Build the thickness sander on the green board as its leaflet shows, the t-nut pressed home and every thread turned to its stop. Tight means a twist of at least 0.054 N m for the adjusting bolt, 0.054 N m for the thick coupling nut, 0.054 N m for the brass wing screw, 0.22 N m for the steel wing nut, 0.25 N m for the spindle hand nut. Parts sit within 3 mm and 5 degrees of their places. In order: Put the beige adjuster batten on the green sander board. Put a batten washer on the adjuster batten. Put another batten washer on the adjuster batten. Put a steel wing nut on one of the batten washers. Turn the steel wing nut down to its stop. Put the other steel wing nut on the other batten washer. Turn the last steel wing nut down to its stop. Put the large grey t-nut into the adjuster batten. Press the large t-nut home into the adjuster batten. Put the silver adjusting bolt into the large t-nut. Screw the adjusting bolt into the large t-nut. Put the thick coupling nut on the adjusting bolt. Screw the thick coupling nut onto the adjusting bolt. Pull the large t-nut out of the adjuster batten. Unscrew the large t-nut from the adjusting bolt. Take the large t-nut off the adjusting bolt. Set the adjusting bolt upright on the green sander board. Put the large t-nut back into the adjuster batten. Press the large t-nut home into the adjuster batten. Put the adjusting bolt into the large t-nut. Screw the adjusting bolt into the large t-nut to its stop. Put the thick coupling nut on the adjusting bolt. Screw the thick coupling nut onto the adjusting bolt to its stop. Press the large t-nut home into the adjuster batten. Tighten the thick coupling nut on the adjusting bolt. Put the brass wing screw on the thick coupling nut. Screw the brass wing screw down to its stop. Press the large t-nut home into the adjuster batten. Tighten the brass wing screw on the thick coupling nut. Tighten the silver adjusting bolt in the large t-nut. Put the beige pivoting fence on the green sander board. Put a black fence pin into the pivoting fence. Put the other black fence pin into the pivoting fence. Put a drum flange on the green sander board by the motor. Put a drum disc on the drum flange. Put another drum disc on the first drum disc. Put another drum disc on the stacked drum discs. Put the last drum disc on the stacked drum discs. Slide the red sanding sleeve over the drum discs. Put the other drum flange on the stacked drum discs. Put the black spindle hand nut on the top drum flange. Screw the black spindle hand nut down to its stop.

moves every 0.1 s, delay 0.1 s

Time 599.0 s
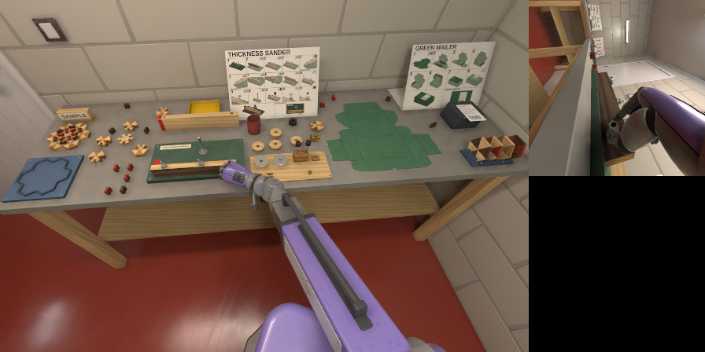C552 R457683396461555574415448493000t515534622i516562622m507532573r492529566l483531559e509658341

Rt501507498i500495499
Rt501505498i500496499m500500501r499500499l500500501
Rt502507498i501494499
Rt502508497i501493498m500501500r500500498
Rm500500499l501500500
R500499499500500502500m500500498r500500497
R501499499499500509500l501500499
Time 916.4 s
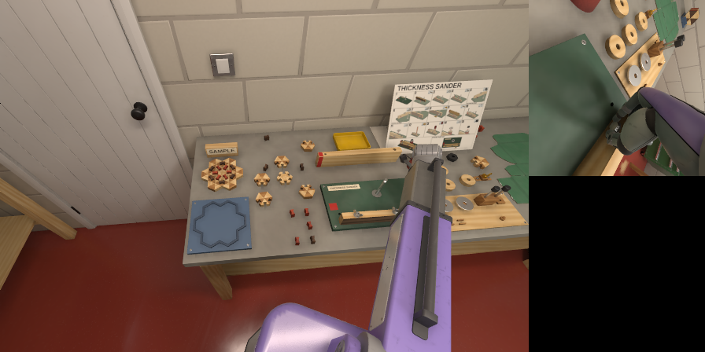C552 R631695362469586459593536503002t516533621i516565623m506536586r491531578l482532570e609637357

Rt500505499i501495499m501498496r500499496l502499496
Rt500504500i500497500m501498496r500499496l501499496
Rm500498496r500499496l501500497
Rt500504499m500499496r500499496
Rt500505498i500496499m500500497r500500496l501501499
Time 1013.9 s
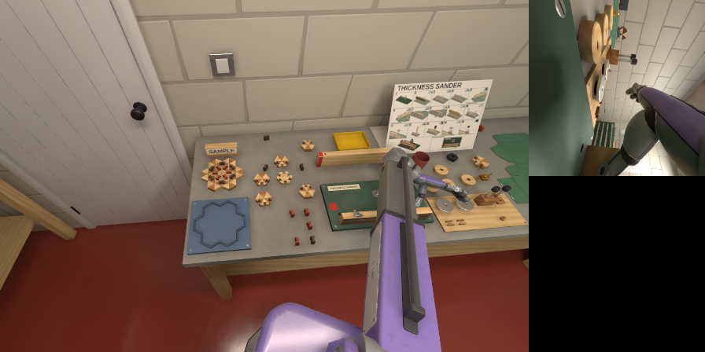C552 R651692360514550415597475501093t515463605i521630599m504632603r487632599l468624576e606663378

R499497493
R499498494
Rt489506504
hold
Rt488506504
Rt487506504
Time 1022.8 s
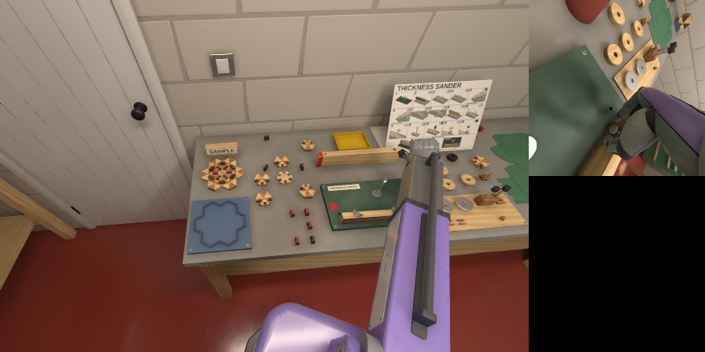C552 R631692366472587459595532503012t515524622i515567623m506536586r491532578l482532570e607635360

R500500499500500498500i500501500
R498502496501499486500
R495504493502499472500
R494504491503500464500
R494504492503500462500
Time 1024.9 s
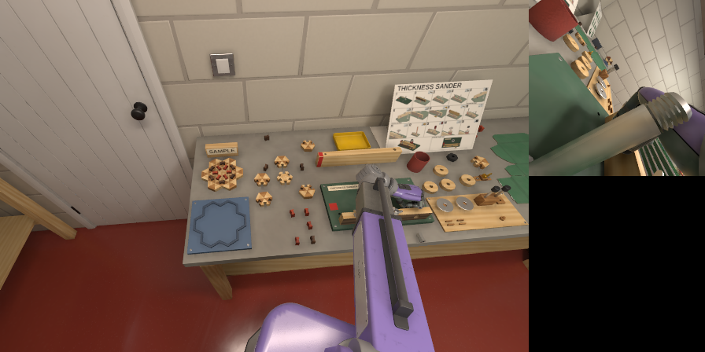C552 R630695362543583464589455503000t516536621i517562622m506535584r492531576l482531568e577656353

R505502500498500519500m500498496r500499496l501499496
R506502499497500534500i506470487m501499496r500499496l501499496
R507501499496500544500t505528485i506469487m501499496r500499496l501499496
R507501499496500547500m500499496r500499496
R507502499496500549500m500499496r500499496l500500498
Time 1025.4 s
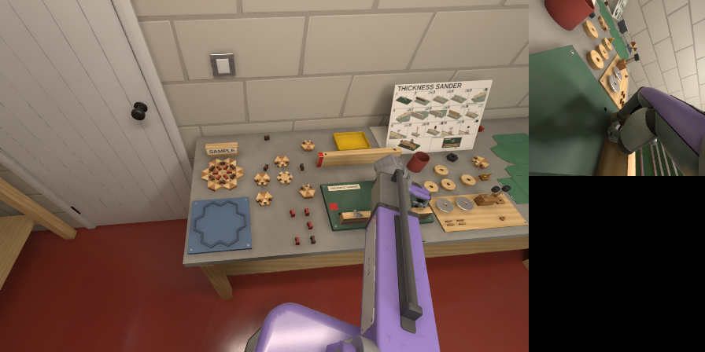C552 R631696362508592461600493503000t515537620i516563622m507533578r492529571l484530561e590645355

R506503499497500547500m500499496r500499496
R504502500499500532500
Rm500500497r500500496l500501499
hold
hold
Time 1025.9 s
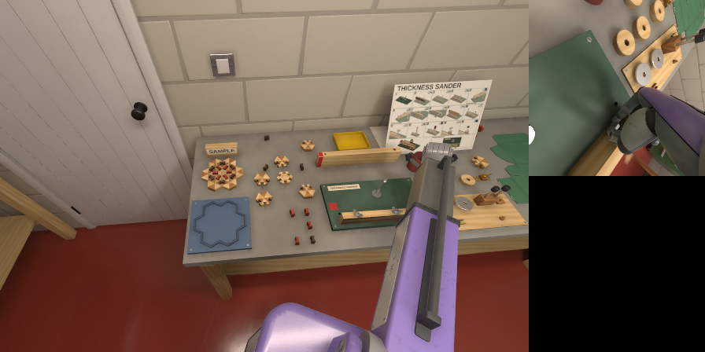C552 R631695363455579458586550502000t516537620i516562622m507532573r493527565l483530558e617637359

R500501499t502515494i503483495
R501499498t500501500i500501500m500500501r500500501l500500501
Rt500499500
R501498498500500497500
R498497499501500483500t500500499i500501500
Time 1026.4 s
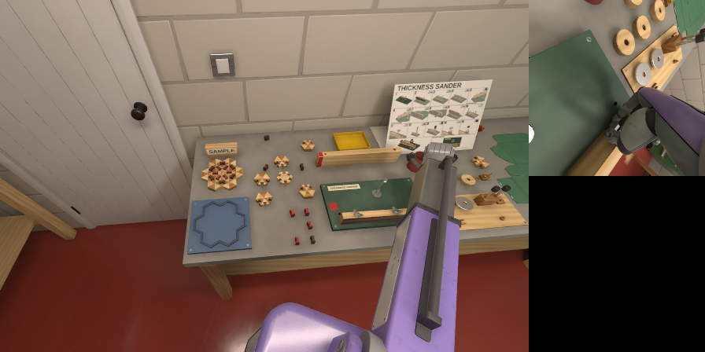C552 R631695362455579458586550502000t516535621i516564622m507532573r493527565l483530558e617637358

R495496499503500467500t500500499
R493496498504499458500t500497499i500505500m500500501r500500501
R493498498504499455500t499491500i499507500m500502505r499501505l500500505
R492500499504500455500t499491501i499507500m500502506r499501506l500499507
R492501499504500457500t499494502i499506501r499503509l500501508
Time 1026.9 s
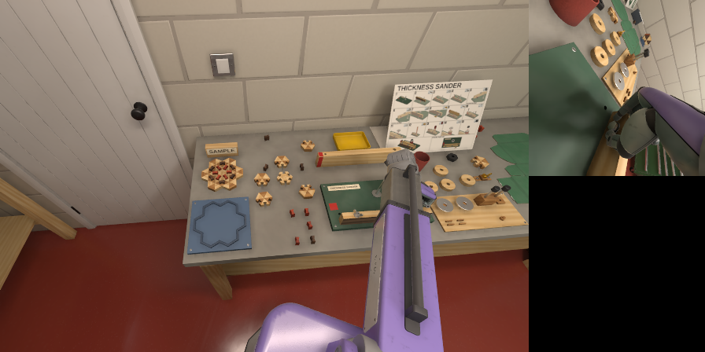C552 R631694362508592461600493504007t516528621i516569622m507533576r492528568l482530560e593642355

R495501499502499472500t500498501i499505501m499501503l500501504
R498501499501499487500m499501503r499502505l500501504
Ri500501500m500501503
Rm500501503r500501502l500502504
Rm500501503l500501502
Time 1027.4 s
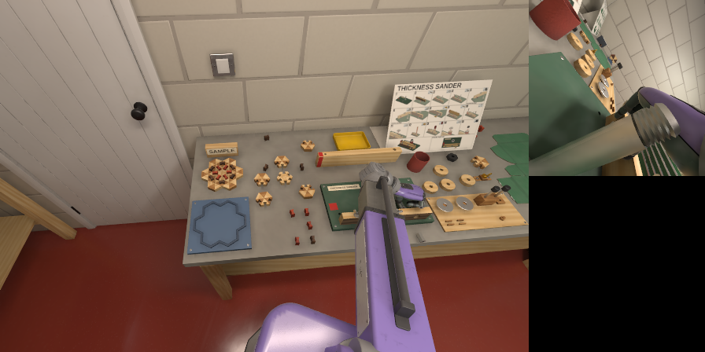C552 R630694362538585464592460503015t515525622i515575623m507535582r491531577l482531568e578654353

Ri500499499m500501503l500501502
Ri500499500m500501503
R501500499
R501500499500501500500i500499500m500500502
hold
hold
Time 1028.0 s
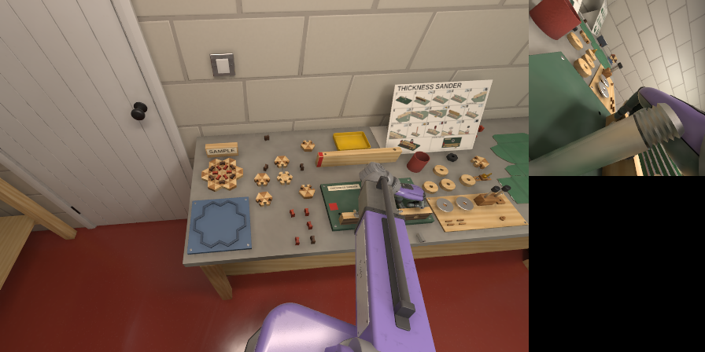C552 R630695362538585464592461503015t515525622i515574623m507536586r491532578l482532570e578654353

Ri500499500
hold
R500500499500500498500t500503500i500497500
R499500499500500495500t500506500i500494500
R499500499501500494500t500509500i500491499
Rt500510500i501490499
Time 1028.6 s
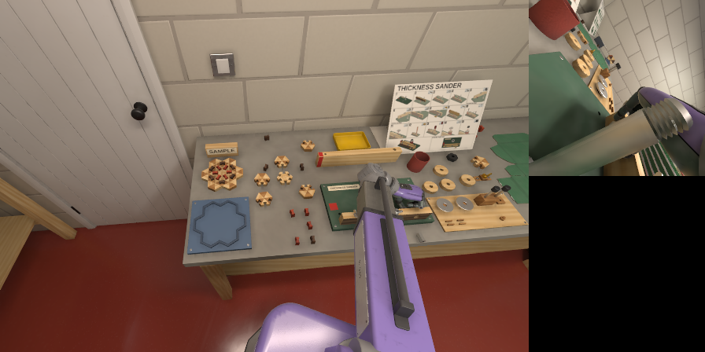C552 R630695362541584464590457503009t515529622i515569623m507536587r491532578l482532570e577655353

Rt500501500i500498500
Rt501510496i502489498m500499497r500499497l501500499
Rt502520490i503477493m500498496r500499496l501499496
Rt504526486i505471489m500498496r500499496l502499496
R501500499500500501500t502518492i503481494m500498496r500499496l502499496
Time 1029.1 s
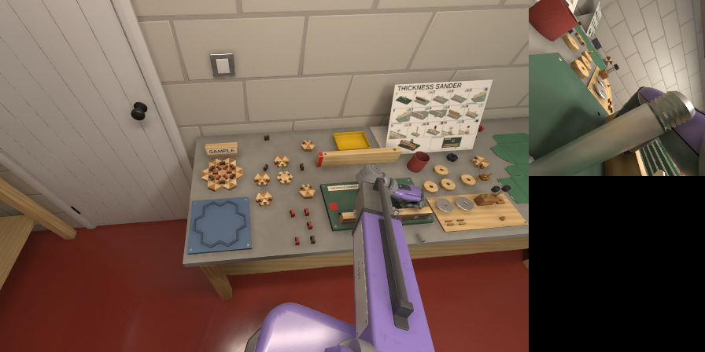C552 R630695362543583464589455502000t515535620i516562622m507535584r492531576l482531567e576656353

R502502499499500503500t502514496i503484496m500498496r500499496l502500496
R504503500499500512500m500499496r500499496l501499496
R505503500498500526500t502516495i503482495m500499496r500499496l501499496
R507502499497500539500t503520492i503479493m500499496r500499496l500500497
R507502499496500547500t504523489i504476491m500499496r500499496
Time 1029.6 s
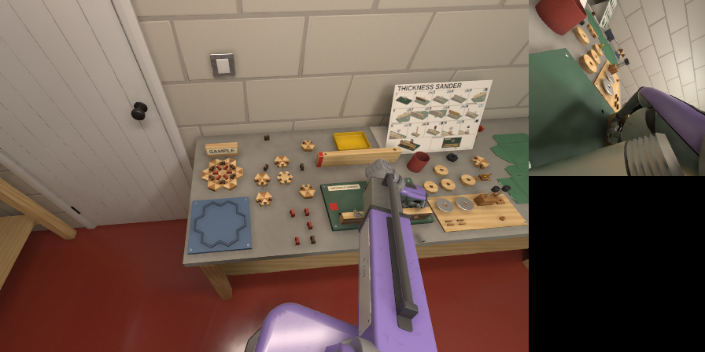C552 R631696362523590462597477503000t515535621i517561622m507533578r492529571l484530561e582651354

R506502499496500549500t504527487i504473489m500499496r500499496l500500498
R505502499496500550500t505529485i506469487m500500496r500499496l500500498
R504502499498500540500t505532483i507466484r500500496l500501498
R502501500499499522500m500500497
Ri507466485m500500497r499501499
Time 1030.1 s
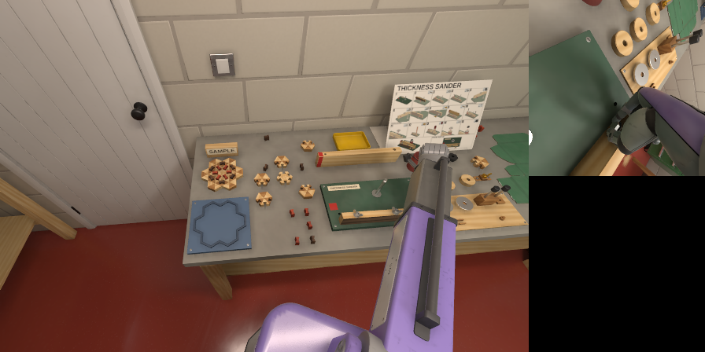C552 R631695363457579457587549502000t516536621i516561622m507532572r493527563l483531556e614637359

R499502499500500502500r499502500
hold
Rt503524489i505473490r499501500
R500501499t501509497i501491498r500500501
R501500498t500499500i500501500m500500501l500500501
